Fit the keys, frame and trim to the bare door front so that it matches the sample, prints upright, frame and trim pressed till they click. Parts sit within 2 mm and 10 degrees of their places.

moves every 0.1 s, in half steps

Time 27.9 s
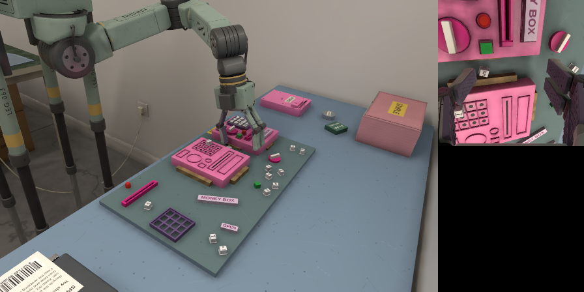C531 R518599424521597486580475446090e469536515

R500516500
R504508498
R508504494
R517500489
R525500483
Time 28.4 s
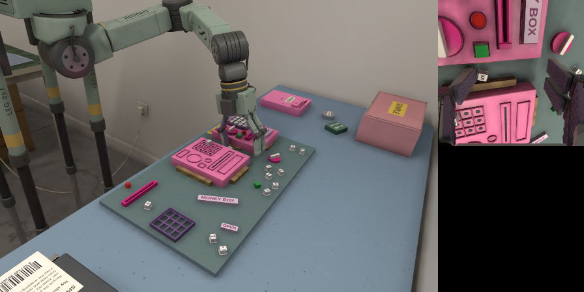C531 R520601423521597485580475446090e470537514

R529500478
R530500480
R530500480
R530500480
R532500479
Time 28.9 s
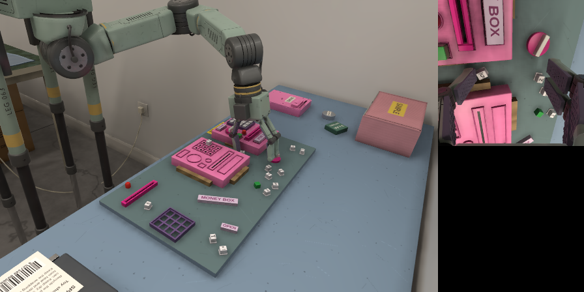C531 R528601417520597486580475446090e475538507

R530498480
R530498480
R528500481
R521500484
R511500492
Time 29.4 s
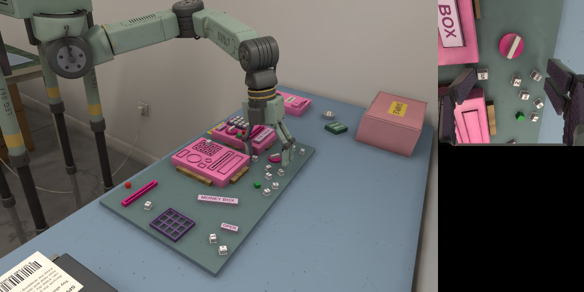C531 R535601412520597486580475446090e479539501

R502496499
R497492504
R497492504
hold
hold
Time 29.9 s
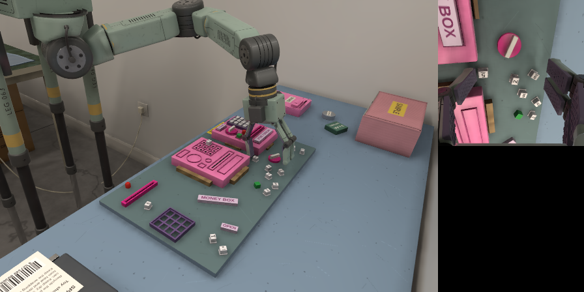C531 R535600413521597485580475446090e479538501

hold
R500488500
R499474498
R500460500
R500454500501502502460
R498460501504518503460
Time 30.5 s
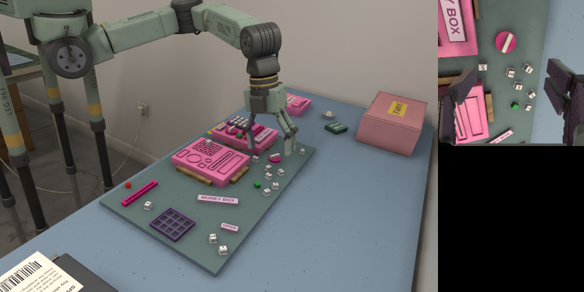C531 R535592413520597486580475446090e478535500

R494472501505538504460
R491486505507562505460
R487496509511582508460
R486500507513594507460
R486502507514596506460
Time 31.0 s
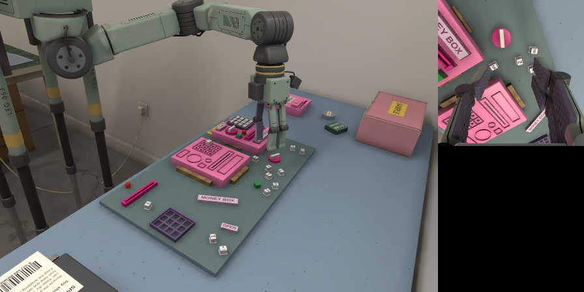C531 R532588414507599485537484409053e480537499

R487502509515598503461
R485500510516600501500
R487500509514592497500
R489500508512584496500
R492508506509564495500
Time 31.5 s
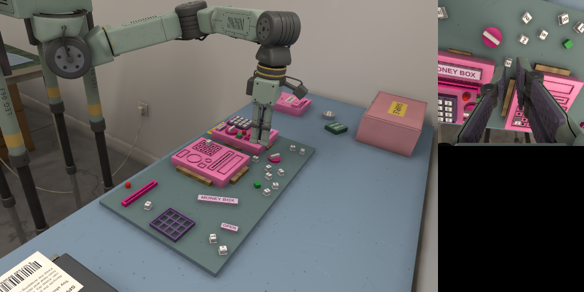C531 R529589416499600497457496410014e482538494

R496514505507546496500e504512498
R496514502504524498500
R498508501
hold
hold
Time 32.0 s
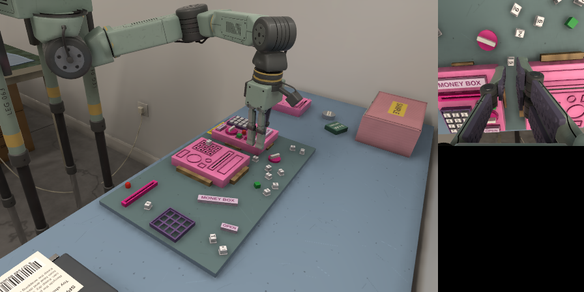C531 R528591417500600500438500421014e482540495

hold
R500524500500498500503
R500544500500496500500
R500550500500496500500
R502536499
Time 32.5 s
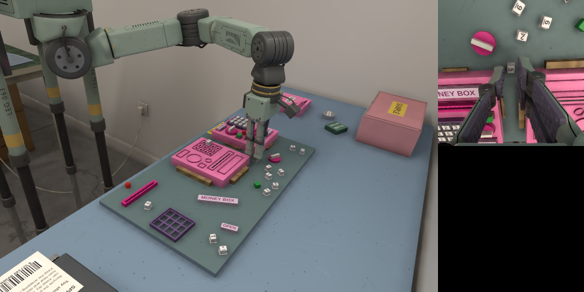C531 R528599417500600500440500420017e483543495

R500524500
R500516500
R500510500
hold
hold
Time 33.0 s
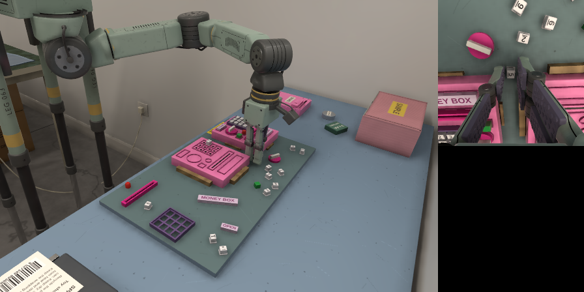C531 R528602417500600500440500420017e483545495

R500500500500500500490
hold
hold
hold
hold
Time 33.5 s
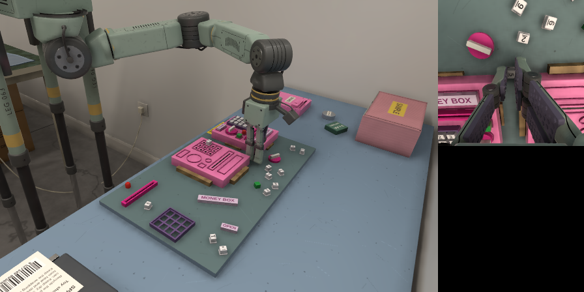C531 R528602417500600500440500420010e483545495

R500500500500500500497
R500500500500500500497
R500500500500500500497
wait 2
R500486500
R500472500
R500454500
R498446501500496500500
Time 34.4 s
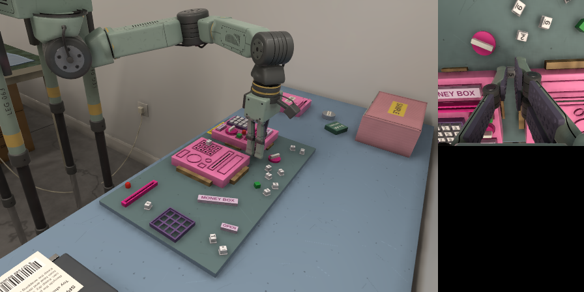C531 R528597417500600500440500420009e483543495

R489452501500482500500
R476468501500462500500
R461486503501440502500
R450496504501422502500
R441500504500408500500
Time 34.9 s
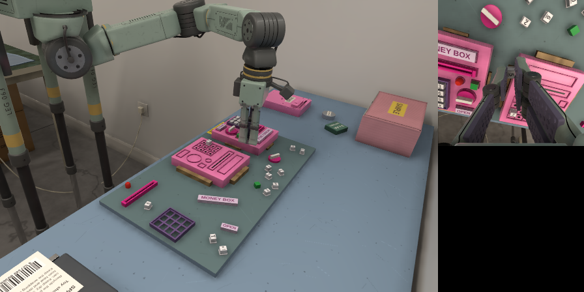C531 R521589417500600500476500403009e480536498

R438500503500402500500
R437500504500402500500
R437500504501400502500e479472520
R444500505499408503500e480474517
R447502503498416501500e490502519
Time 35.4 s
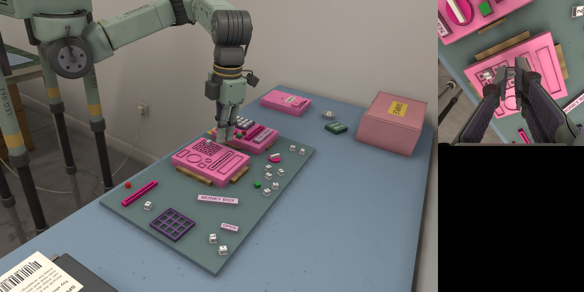C531 R506589418500600500552500415009e474528503

R461506503500436500500e497514515
R473514500501454502500
R487518500501476502500
R496520500
hold
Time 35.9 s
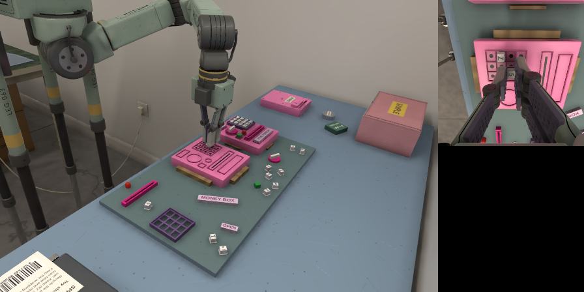C531 R498593418500600500583500444009e474530505

R500506500498500501500
R500500500
hold
R500500500
R500508500502500499500
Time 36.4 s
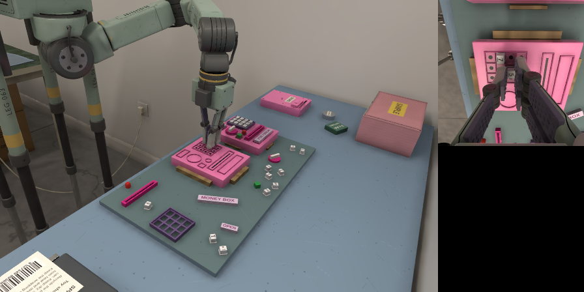C531 R498594419500600500583500444009e474531506

R500514500
R500512500501500497500
R500508500
hold
hold
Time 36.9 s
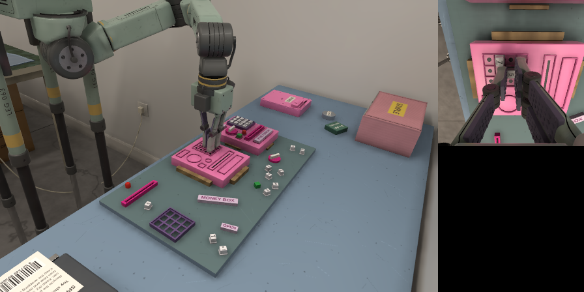C531 R498596419501600500583499444009e474531506

hold
R500500500500500500505
hold
hold
hold
R500494500
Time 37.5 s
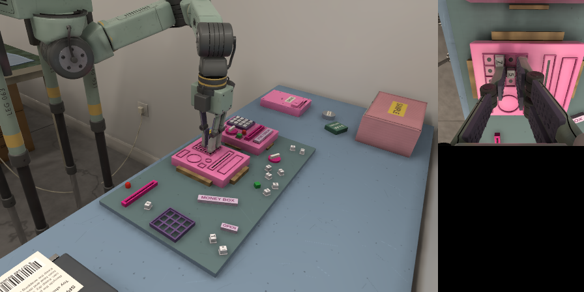C531 R498596419501600500583499444015e474531506

R500484500
R505478497500510500503
R518474491500526500500
R533480481500546500500
R545490474501566502500
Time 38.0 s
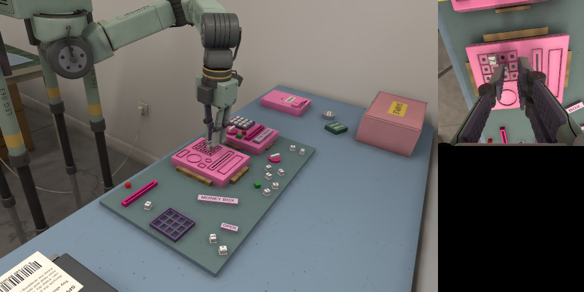C531 R502591417501600500572499431018e475531503

R554498469501580502500
R559502467500588500500
R559502467500592500500
R561500466499594498500
R559500467499592498500
